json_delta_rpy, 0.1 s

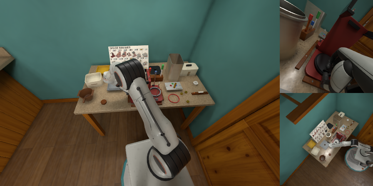R 619 52 33, 1 -13 -99, -27 -96 12, 7, tips 24 47 154, 25 87 157, 9 63 101, -14 57 90, -30 56 81. Base. Camera 17 139 785, 62 -15 -77, -24 -97 0

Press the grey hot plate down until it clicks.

{"arm": {"position": {"x": -0.1, "y": 0.5, "z": 5.0}, "ring": {"ring_x": 0.0, "ring_y": -0.3, "ring_z": 1.5}, "little": {"little_x": -0.3, "little_y": -0.1, "little_z": 1.2}}}
